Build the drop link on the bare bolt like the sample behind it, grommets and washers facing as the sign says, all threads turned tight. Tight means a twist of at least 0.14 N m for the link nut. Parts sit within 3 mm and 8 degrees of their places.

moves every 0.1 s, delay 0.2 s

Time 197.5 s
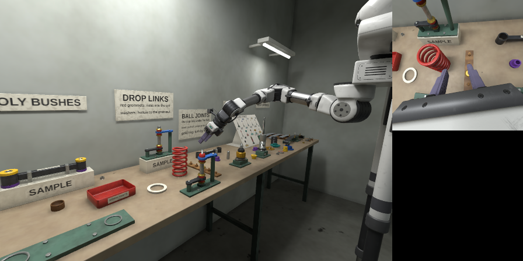C509 R508555492445576534552500585045e615487518

R501544509500502500500e495524501
R501536504
R500524500
R500512500
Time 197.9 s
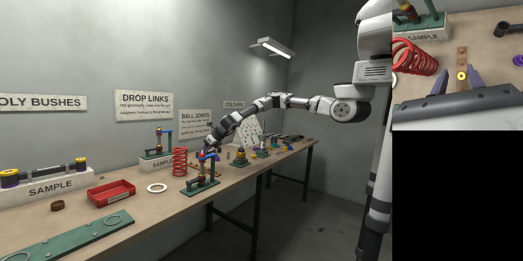C509 R509573497447577535555500583045e614497519

R500506500
hold
hold
hold
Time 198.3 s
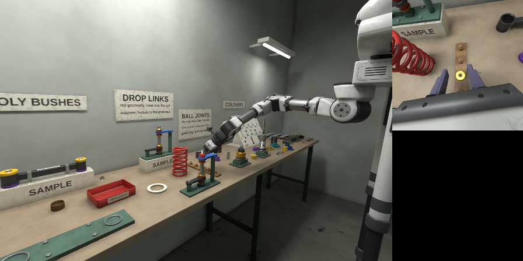C509 R509577497446577536555500583045e613499519

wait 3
R500510500
R501521500
R501527499
R500525500
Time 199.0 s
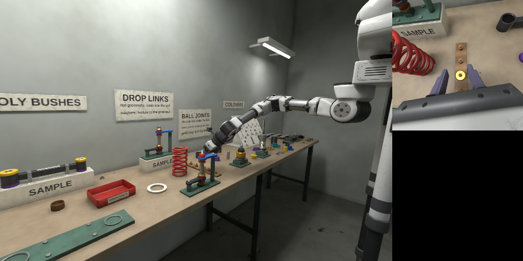C509 R509579497447577536555500583045e613502519

R500520500
R500514500e499508499
R500507500e498502499
Re498499499
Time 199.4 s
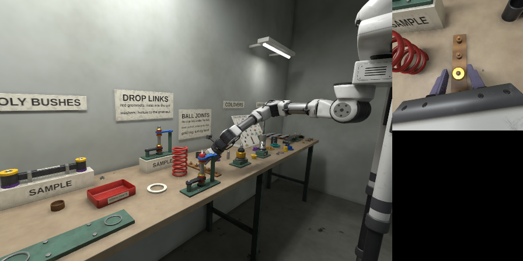C509 R509589497446577536555500583045e612508518

hold
R500499500500500500460
R500501500500500500460
R500500500500500500460
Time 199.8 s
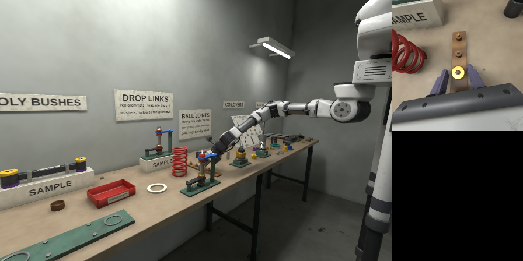C509 R509590497446577536555500583045e611508518

hold
hold
R500500500500500500490
R500500500500500500490
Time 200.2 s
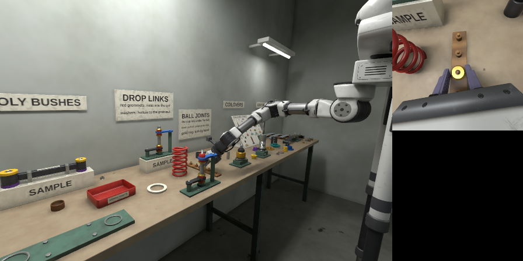C509 R509590497446577536555500583033e611508518

R500500500500500500490
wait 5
R500489500
R500477500
R500462499
R500452498e505468501
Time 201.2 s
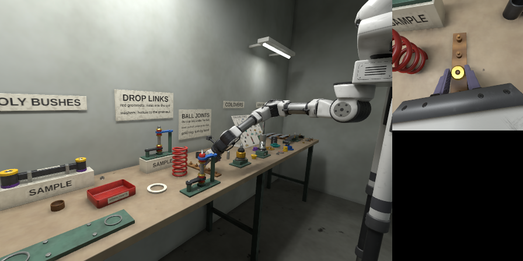C509 R509586497446577536555500583033e612505518

R499446495500499500500e504464499
R498446492500498500500e505465498
R497448487500497500500
R496451482500496500500
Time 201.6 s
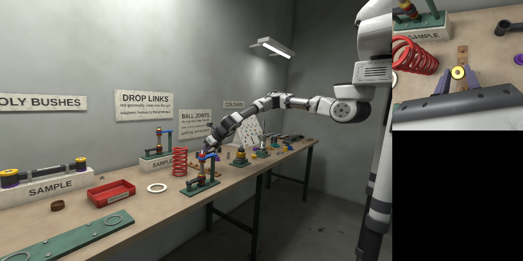C509 R508564495446576535554500584033e614491519

R494455473500495500500
R492462464500493500500
R490474455500492500500
R489486449500490500500
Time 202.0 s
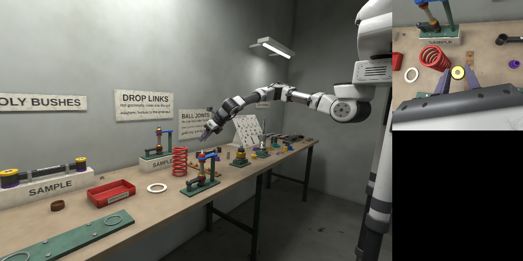C509 R507545484443577531548500588033e613481516

R489495447500489500500e477495484
R489501447500489500500
R489506450500491500500
R491510457500492500500
